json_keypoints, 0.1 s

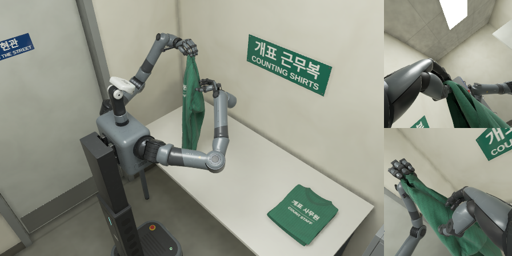R 532 -47 675, -47 87 -16, 88 47 -1, 51, tips 17 13 123, 27 80 125, 6 81 124, -16 81 121. L 547 33 825, -7 -87 -49, 4 49 -87, 0, tips 17 -45 120, 25 -60 124, 6 -59 124, -13 -55 121. Base. Camera -460 -1176 1668, 48 59 -65, 75 -66 -4
{"right": {"points": [588.3, -151.2, 694.0, 500.5, -63.9, 675.5, 563.3, -30.1, 674.6], "thumb": [16.9, 13.0, 123.4], "index": [26.6, 80.4, 124.9], "middle": [5.6, 81.0, 124.4], "ring": [-15.7, 81.3, 121.0]}, "left": {"points": [554.4, 137.6, 884.0, 546.9, 38.3, 816.4, 546.2, 28.5, 833.9], "thumb": [17.1, -44.8, 120.2], "index": [24.7, -60.0, 124.3], "middle": [5.6, -59.5, 124.1], "ring": [-13.3, -55.2, 120.9]}, "base": [0.0, 0.0, 0.000]}

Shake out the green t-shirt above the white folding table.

{"right": {"points": [585.1, -135.1, 693.3, 497.3, -47.8, 674.7, 560.1, -14.0, 673.8], "thumb": [17.0, 12.7, 123.4], "index": [26.9, 80.3, 124.9], "middle": [5.6, 81.6, 124.3], "ring": [-16.0, 81.1, 121.0]}, "left": {"points": [554.5, 137.6, 884.4, 547.1, 38.2, 816.8, 546.3, 28.4, 834.2], "thumb": [20.4, -63.4, 111.0], "index": [23.7, -44.2, 118.0], "middle": [5.6, -52.6, 120.9], "ring": [-13.4, -55.7, 120.9]}}
